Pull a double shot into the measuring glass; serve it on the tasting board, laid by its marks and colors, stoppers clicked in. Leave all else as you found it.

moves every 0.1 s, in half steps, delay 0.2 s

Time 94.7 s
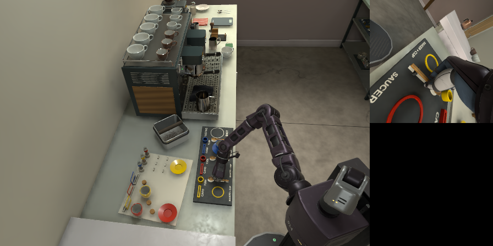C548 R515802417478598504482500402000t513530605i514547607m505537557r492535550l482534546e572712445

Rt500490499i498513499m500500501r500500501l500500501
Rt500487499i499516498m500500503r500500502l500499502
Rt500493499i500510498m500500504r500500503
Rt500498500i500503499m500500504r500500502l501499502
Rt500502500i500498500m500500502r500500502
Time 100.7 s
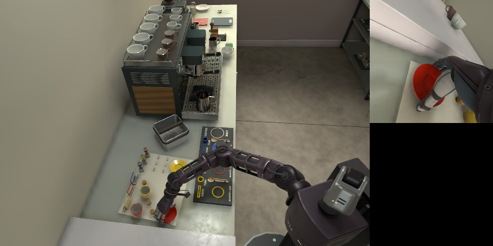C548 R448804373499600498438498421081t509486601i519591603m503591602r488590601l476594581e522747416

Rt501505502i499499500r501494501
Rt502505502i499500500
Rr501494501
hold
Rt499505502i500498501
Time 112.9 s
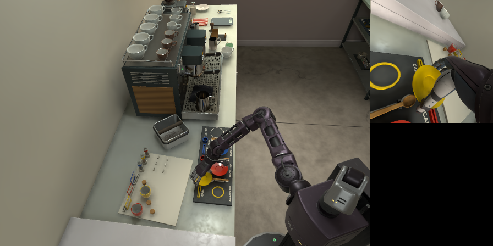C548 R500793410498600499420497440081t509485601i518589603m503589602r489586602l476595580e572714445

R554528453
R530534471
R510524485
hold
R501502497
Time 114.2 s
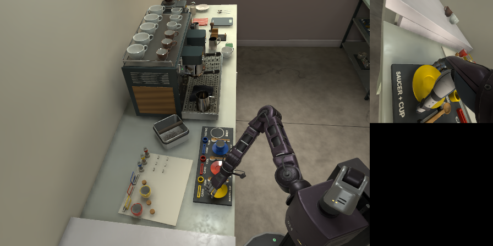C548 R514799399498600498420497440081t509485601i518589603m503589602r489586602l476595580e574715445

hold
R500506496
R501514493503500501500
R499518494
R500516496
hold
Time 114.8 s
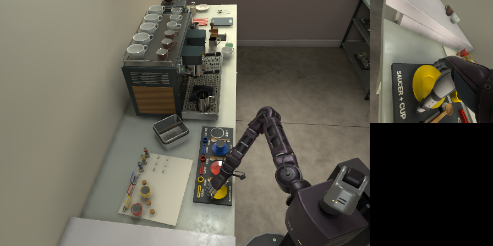C548 R514802398498600499420498440081t509485601i518589603m503589602r489586602l476595580e574718446

hold
hold
R501502497t499502501i500499500m500499500r500498500
Rt499500500i500500501m500500501r500500501
Rt500498499i500503499m500502499r500502500l500502498
R500500500t500497498i500505497m500505497r500503500l500504496
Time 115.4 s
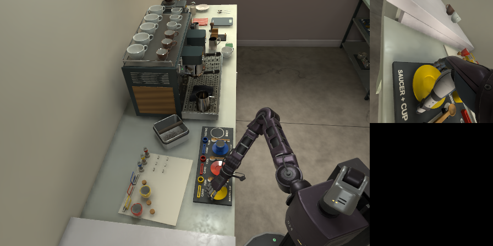C548 R514803398498600499420498440081t509483600i518589603m503590602r489587601l476595580e573719446

Rt501493496i500509495m500509495r500511496l499506495
Rt503494496m500509497r501513494l500502498
Rt502497497i500506497m501506498r501511494
Rt504499499i500503498m501503499
Rt505500500
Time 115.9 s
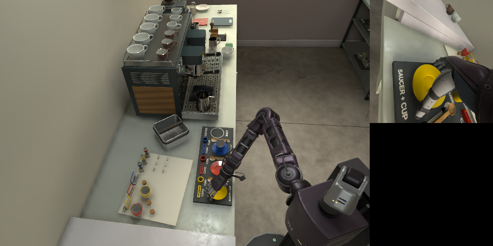C548 R514803398498600499420498440081t511477596i518599598m503600598r489600597l476598578e573718446

Ri499502499m500501500
Rt498501499m500501500
Rt497500499
hold
hold
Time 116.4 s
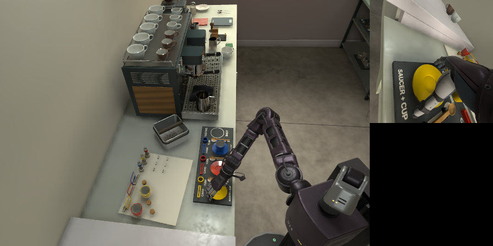C548 R514803398498600499420498440081t513477596i517601597m503601598r489602595l476597579e573718446

R500492496
R500476496
R499466498
R501464497
R501474497
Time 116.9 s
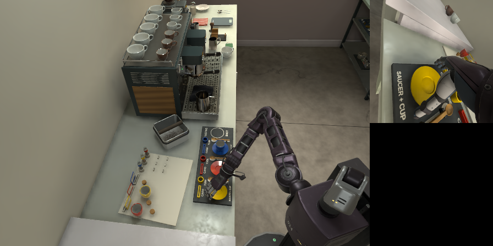C548 R514799398498600499420498440081t512477596i517601597m503601598r489602595l476598578e575716445

Rl500501499
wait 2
Rt500501500i501499500
Rt500503503i501496503m500499502r500493503
Rt501506505i502493506m501495504r500463503l501483510
Rt500510506i502490507m502491506r501438482l504453507
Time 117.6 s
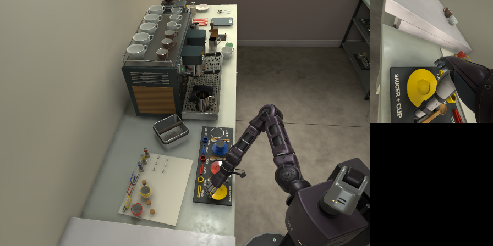C548 R514796398498600499420498440081t512478596i518601597m503601598r489602595l476598578e576714445

Rt500510505i501490506m502490506r502443461l506438484
Ri501494503r502469462l504453461
Rr501492476l502482466
Rm500498500l500498485
Rr500500496l501500497
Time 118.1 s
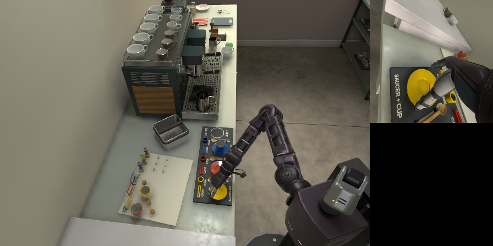C548 R514796398498600499420498440081t512489603i520589604m505591605r491534562l482532560e576714445

R485498497500504500500t500505501i500495501m500495500r500500498l500500497
R460494497500510500500m500495500
R429490499500516500500
R405488501500522500500t500506501i500497500r500500499l500500499
R393486498500526500500t500501500i500499500m500499500
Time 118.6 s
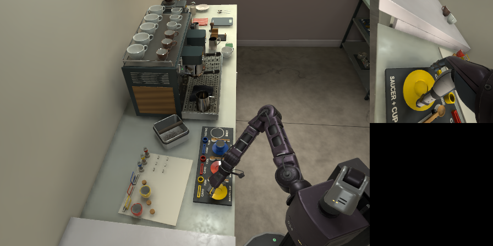C548 R508795398498600499417498444079t512494604i520585605m505585605r491534556l482532551e571716445

R390486497502526499500t500499500
R388484498502526499500t500498500i500501500
R386484499500526500500r500500501
R389484500501528502500
R389484500501528502500
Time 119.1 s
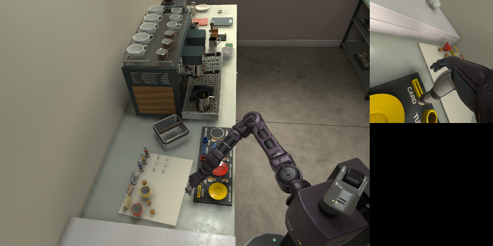C548 R480791398499600499407499464077t512494604i520584605m505584605r492534555l482532550e551724441

R389484500502528499500
R389484500502526499500e417512451
R389484500501526502500
R387482501501528502500
R389486500503528501500
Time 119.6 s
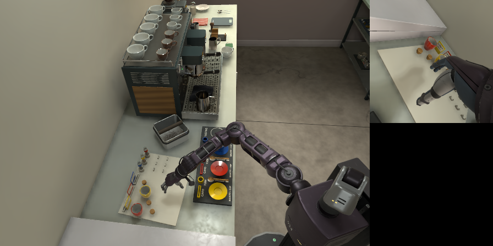C548 R450788398500600499401500487077t512495605i520584605m505584605r492534556l482532550e530728429

R387488501503526501500
R402498500503524501500
R429510499503518501500
R459512499503512501500
R483508502
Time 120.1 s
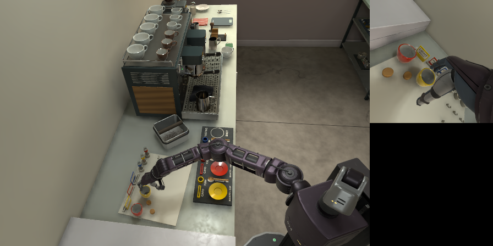C548 R423786398501600499401501510077t512495605i520584605m505584605r492534556l482532550e510732406

hold
hold
R504498500501500502500
hold
hold
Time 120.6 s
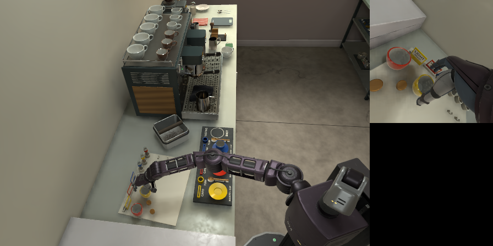C548 R419787398501600500401501514077t512495605i520584605m505584605r492534556l482532550e508733401

hold
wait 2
R504496500
hold
hold
R504496498
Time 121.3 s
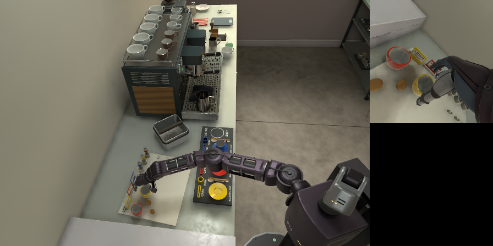C548 R419787399500600500401500514077t512495605i520584605m505584605r492534556l482532550e508733402

hold
R503498501
R501498506
R500498509
R501498506
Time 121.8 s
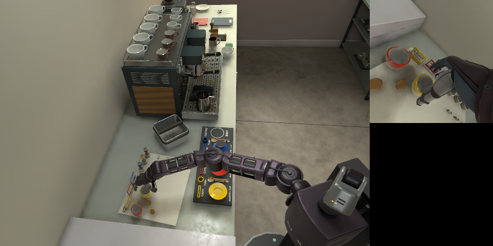C548 R419787399500600500401500514077t512495605i520584605m505584605r492534556l482532550e508733402

R501498502499500503500
hold
R504498498500500500500
hold
hold
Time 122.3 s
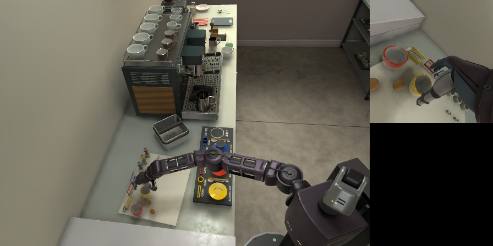C548 R419787400500600500401500514077t512495605i520584605m505584605r492534556l482532550e508733402

R502512499t500504500i500495500m500495500
R502526499
R504532498t500504500i500495500m500495500
R504528498i500499500m500499500
R504518498t500505500i500497500m500497500r500500499
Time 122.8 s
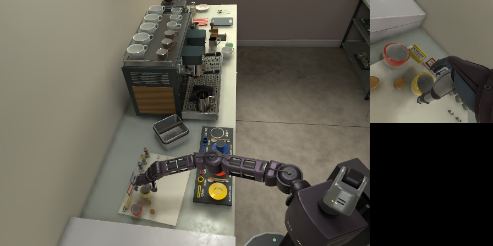C548 R418792400500600500401500514068t513499605i520579605m505580605r492534556l482532550e508736400

R504510498t500502500i500499500m500499500
Rt500505500i500496500m500496500
R504500498t500499500i500501500m500499500
Ri500501500m500501500
Rm500501500r500500501
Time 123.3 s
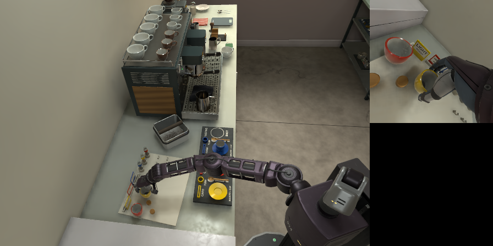C548 R419795400500600500401500514061t513503605i520576605m505576605r492534555l482532550e508737398

Rt500504500i500494500m500494500
Rt500510500i500488500m500488500
Rt500510500
Rt500508500i500495500m500495500
Rt500502500i499500500m500499500r500500499
Rt501510500i499496500m500496499r500500498l501501498
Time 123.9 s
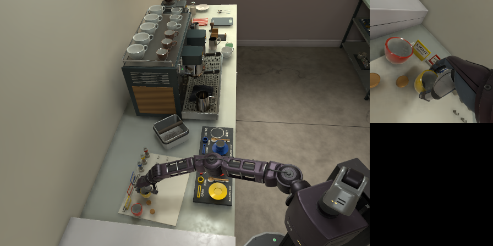C548 R419795400500600500401500514050t512506605i520569605m505569606r492534556l482532550e508737398

Rt501517498i499493499m500492498r500500497
Rt501518498i500492499
Rt501518498i500490499m500490498r500500498l501500498
Rr500500498
Rr500500498l500500498
Rt500518498r500500498l500500498
hold
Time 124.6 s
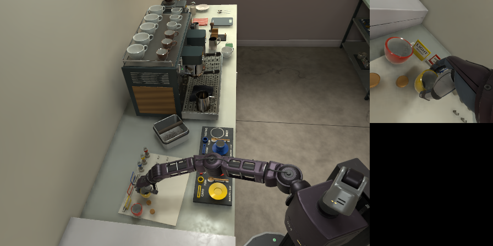C548 R418795400500600500401500514048t513508605i521568605m506569605r492534552l483533547e508737398

R506494499r500500498l500500498
R521480500500494500500
R543468500500486500500e534472577
R574468499500478500500t501518498r500501498l500501499e559466602
R600476497500470500500
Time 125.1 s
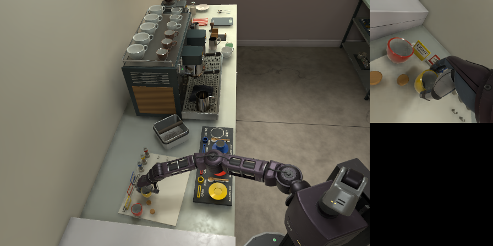C548 R422792400500600500400500509048t512508605i521568605m506569605r492533549l482533544e511734407

R614482496500466500500
R618488496497462499500
R620490495497462499500
R618490496499462498500
R620488495499462498500
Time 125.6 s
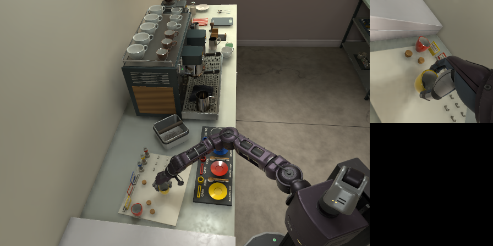C548 R450788400499600500402499480048t512508605i521568605m506569605r492534548l482534543e533728431

R620488495499462498500
R618490496499462498500
R615490495499462498500t502518498i498491499r500501499l500501499
R615490495499462498500e588478526
R616490497500462500500e591480517
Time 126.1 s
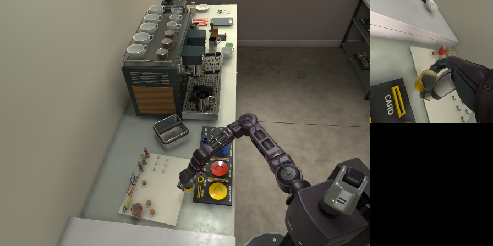C548 R481785400500600500415500448048t512508605i520568605m506569605r492535548l482535543e556721443

R615494495500462500500e587480510
R613498495499464498500e582480504
R590508495499472498500e564490500
R563516496499480498500e540496499
R533514498499488498500e518496500
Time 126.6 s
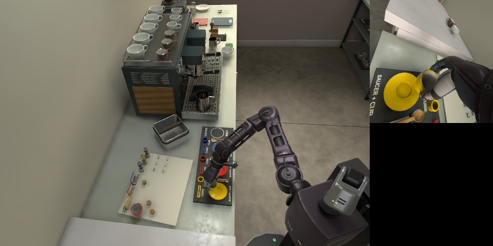C548 R509785400499600500434499425048t513508605i520568605m505569605r492535547l482535543e578716445

Re504498500
hold
hold
hold
hold
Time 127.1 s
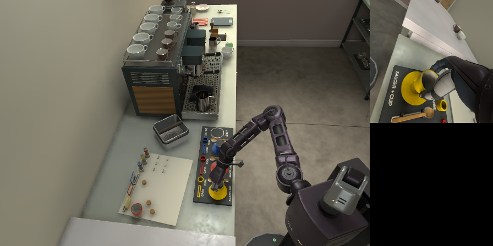C548 R513787400500600499438499421048t513508605i520568605m505569605r492535547l482535543e580716445

hold
R498500496
R496502497
Rt500518498i500491499r499501500
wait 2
R498512496
R498524496503500501500
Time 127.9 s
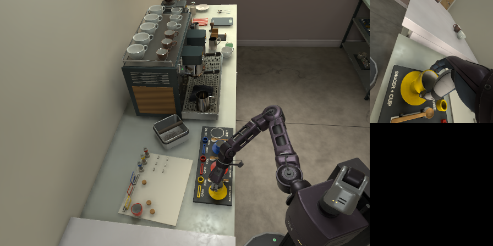C548 R513787400500600499438499421048t513508605i520568605m505569605r491536547l481535543e580716445

R498526496
R501522497
R501512497
hold
hold
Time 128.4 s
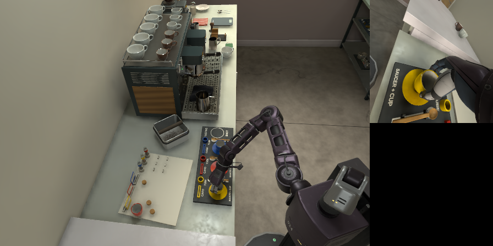C548 R513793400500600500438500421048t513508605i521568605m506569605r491536547l481535543e577717446

Rt500514499i499493500m500493499
Rt500505500i500498500m500497500
Rt500499500i500501500m500501500
Rt500497500i500503500m500503500
Rt500495500i500505500m500505500
Rt500488500i500513500m500513500r500499504l500499503
Rt500492500m500510500r500499503
Ri499507499r500498506l501498505
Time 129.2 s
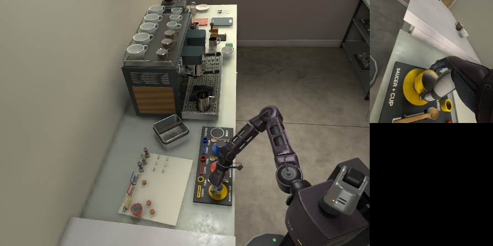C548 R513793400500600500438500421062t512501605i521575606m506575606r491536548l481535543e577717446

Rr500500503l500499502
Rr500500503l501498503
R499496498l501499502
R498474496r500500502
R492450493l500500501
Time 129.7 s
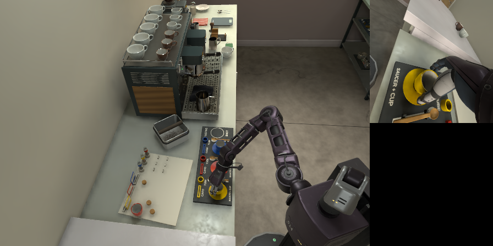C548 R513792400500600500438500421073t512497605i520582605m506582606r491535553l482532548e577716446

R463442481500502500500
R431448469500504500500r500499501l500500501
R409466460500506500500
R400482456500508500500
R399492454500508500500
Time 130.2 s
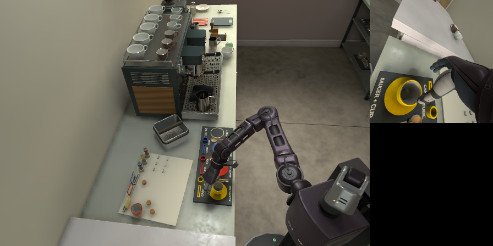C548 R501780395500600500437500423073t512497605i520582605m506582605r491534555l482532550e569718445

R399494454500506500500
R399494454501506502500
R399494454501506502500
R399494454501508502500
R397494455501508502500e413514447
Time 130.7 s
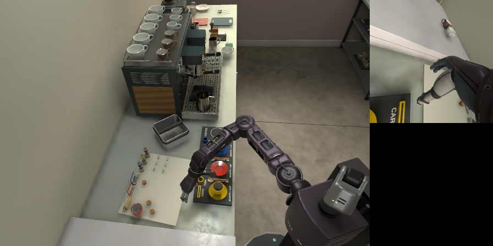C548 R474778383501600500432501427073t512497605i520582605m506582605r491534555l482532550e542725437

R401494458501506502500e416506440
R405492458501506502500
R420494465501506502500
R440496473
R470498486501502502500
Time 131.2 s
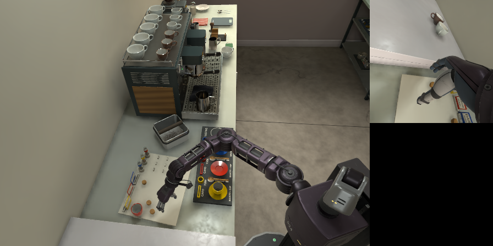C548 R448777372501600500428501431073t512497605i520582605m506582605r491534555l482532550e521728421

hold
R503498501
hold
hold
R501500497
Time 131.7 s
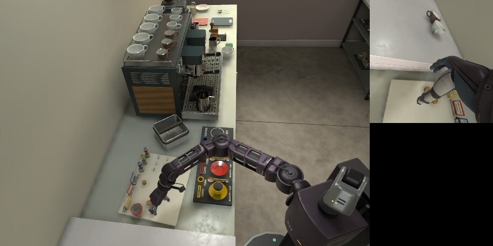C548 R444777370500600500427501431073t512497605i520582605m506582605r491534555l482532550e518728418

B499497502
B498489506
B496478512
B494468518
R501500506 B492458524
B491452528
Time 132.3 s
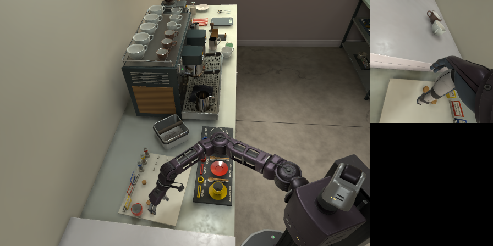C548 R442777373500600501430501429073t512497605i520582605m506582605r491534555l482532550e515728424

B490447531
B490446531
B490447530
B491451529
B492457525
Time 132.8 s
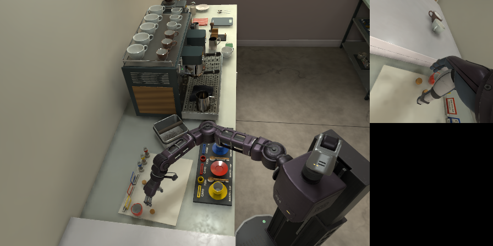C548 R435777384500600500438500422073t512497605i520582605m506582605r491534555l482532550e501728441

B494465520
B495475515
B497486508
hold
hold
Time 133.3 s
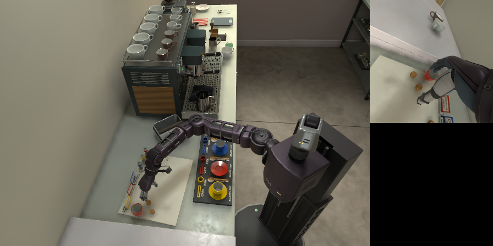C548 R430777389500600500444500417073t512497605i520582605m506582605r491534555l482532550e492728451

hold
hold
hold
hold
hold
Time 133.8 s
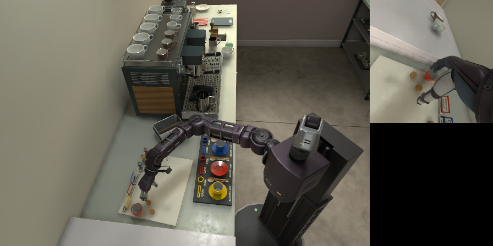C548 R430777389500600500444501417073t512497605i520582605m506582605r491534555l482532550e492728451

hold
R502502499
R502516499e500516500
R502532499e500534500
R504544498e501546502
R502546499e501548502
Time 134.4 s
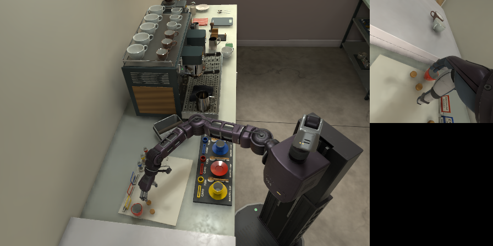C548 R430779389500600501444501417073t512497605i520582605m506582605r491534555l482532550e492732451

R502542499e501546502
R502528499e501536502
R504512498
hold
hold
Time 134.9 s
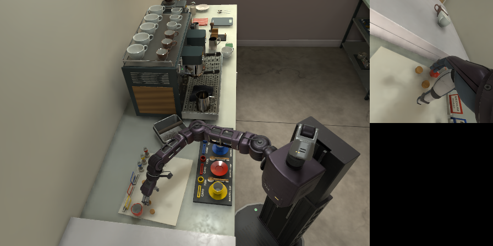C548 R430790389500600500444500417073t512497605i520582605m506582605r491534555l482532550e492742451

hold
hold
R484488486500502500500t500498500i500502501m500503500
R462480471500504500500
R440484450500506500500
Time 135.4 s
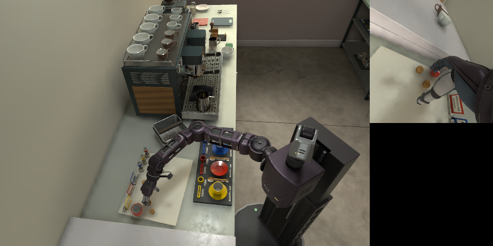C548 R429789388500600500443500418074t512496605i520583605m506582606r491534555l482532550e491741450

R425494440500508500500
R431500446501506502500
R447500460499506503500
R475500479
R494498492
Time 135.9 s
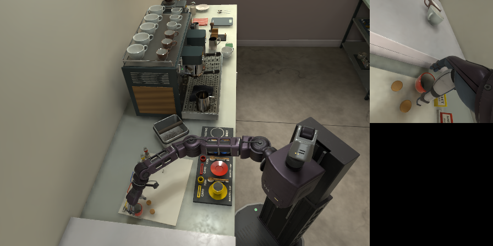C548 R412787375501600500439500421077t512495605i520584606m506584606r491534555l482532550e484742424

hold
hold
hold
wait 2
R505498502
hold
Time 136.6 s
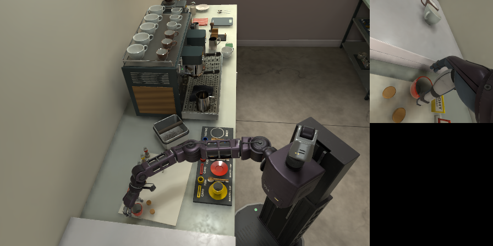C548 R411787374500600500438500421077t512495605i520584606m506584606r491534555l482532550e484742422

hold
hold
R503498505
R502498512502498499500
hold
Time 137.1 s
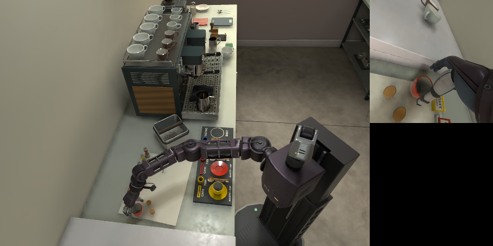C548 R411787375500600500438500421077t512495605i520584606m506584606r491534555l482532550e484742423

hold
hold
R503512501t500504500i500497500m500496500
R503526501
R502532499i500497500m500496500
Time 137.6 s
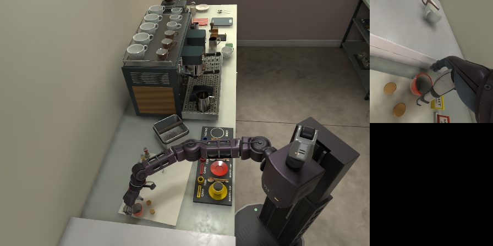C548 R411788376500600500439501421075t512495605i520583606m506584606r491534555l482532550e484742423

R504528498t500503500i500497500m500496500
R504520500
R503512501t500503500i500500499
Rt500501500i500499500
Rt500504500m500497500
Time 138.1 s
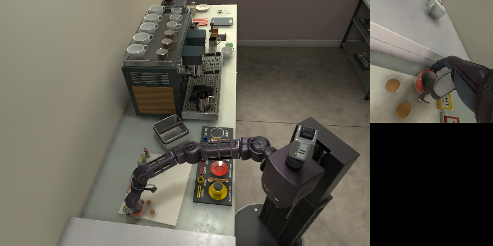C548 R411795377501600500439501421065t513501605i520578606m506578605r491534555l482532550e484746422

Rt500498500i501500500m499500500
Rt500505500i500497500m500497500r500500499l500501499
Rt500504500i500496500m500494500r501500500l500501500
Rt500509500i500489500m500489500
Rt500508500i500490500m500495500r500500501
Rt500499500i500496500
Rt500504500i500503500m500498499r499500500
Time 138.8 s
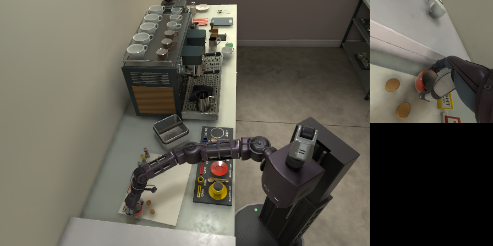C548 R411795377501600500439501421051t513507605i520571606m505570606r492534555l482533550e484746422

Rt501512499i499499500m500494499r500500498l501500498
Rt501518498i499495499m500492498
Rm500491498r500500497
Rt500518497i500491499m500487497l500500498
Rr500500498
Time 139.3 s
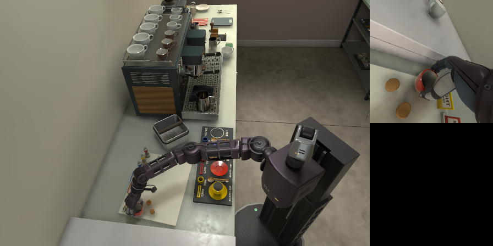C548 R411795377501600500439501421049t513509605i520570605m505570605r492533554l482533548e484746422

Rr500500498l500500498
R504494500m500488498r500500498
R508474502
R517452507500498500500r500500498l501501498e503472535
R539442518498492501500e510470570
